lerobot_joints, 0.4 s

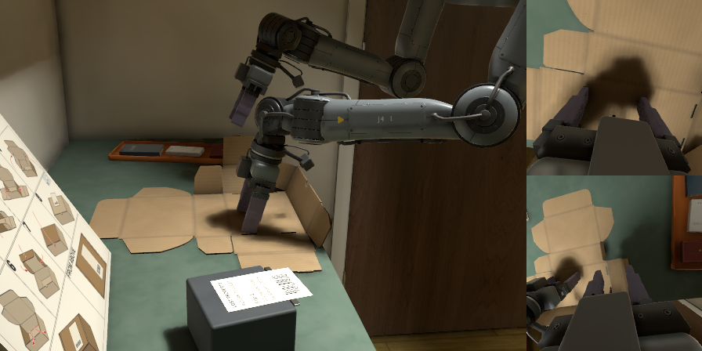R joints 5 1 -8 108 -27 -88 37, 520 -154 968, 43 4 -90, 0 -100 -4, 42. L joints 17 4 -34 76 -16 -75 50, 517 51 818, 27 0 -96, 0 -100 0, 90. Torso joints 537. Base. Camera 624 1017 1242, -13 -93 -33, -99 13 2
{"right_j1.pos": 5.4, "right_j2.pos": 1.5, "right_j3.pos": -8.4, "right_j4.pos": 108.4, "right_j5.pos": -27.4, "right_j6.pos": -88.1, "right_j7.pos": 36.7, "right_grip.pos": 44, "left_j1.pos": 17.0, "left_j2.pos": 3.9, "left_j3.pos": -34.2, "left_j4.pos": 76.3, "left_j5.pos": -16.0, "left_j6.pos": -74.9, "left_j7.pos": 49.7, "left_grip.pos": 96, "t1.pos": 537.3, "forward.pos": 0.0, "left.pos": 0.0, "turn_left.pos": 0.0}

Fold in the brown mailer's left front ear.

{"right_j1.pos": 11.8, "right_j2.pos": 1.4, "right_j3.pos": -21.5, "right_j4.pos": 98.0, "right_j5.pos": -23.3, "right_j6.pos": -92.3, "right_j7.pos": 44.2, "right_grip.pos": 53, "left_j1.pos": 12.3, "left_j2.pos": 4.2, "left_j3.pos": -28.3, "left_j4.pos": 90.3, "left_j5.pos": -19.5, "left_j6.pos": -84.6, "left_j7.pos": 48.0, "left_grip.pos": 40, "t1.pos": 537.2, "forward.pos": 0.0, "left.pos": 0.1, "turn_left.pos": 0.0}
